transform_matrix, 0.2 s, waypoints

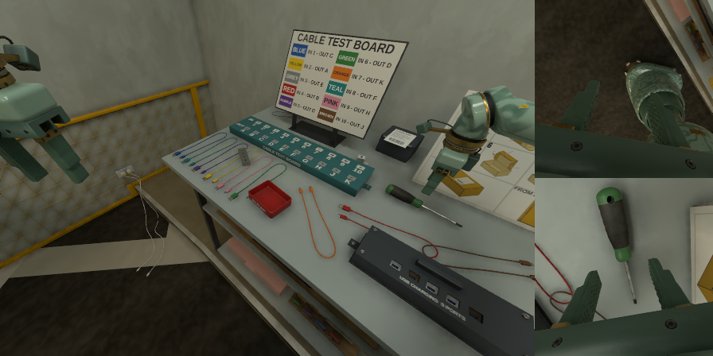R 588 -423 90, -1 -1 -100, 76 -65 0, 56. L 382 328 278, 0 0 -100, -1 -100 0, 56. Base. Camera 171 4 474, 74 4 -68, 5 -100 0
right matrix: 0.647 0.763 -0.007 0.588 0.762 -0.647 -0.009 -0.423 -0.011 0.000 -1.000 0.090; gripper: 0.056
left matrix: 1.000 -0.008 0.000 0.382 -0.008 -1.000 0.002 0.328 0.000 -0.002 -1.000 0.278; gripper: 0.056
base: 0.000 0.000 0.000

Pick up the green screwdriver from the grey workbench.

right matrix: 0.646 0.764 -0.005 0.588 0.763 -0.646 -0.010 -0.423 -0.011 0.003 -1.000 0.075; gripper: 0.048
left matrix: 1.000 0.001 -0.001 0.382 0.001 -1.000 0.000 0.328 -0.001 0.000 -1.000 0.277
base: 0.000 0.000 0.001
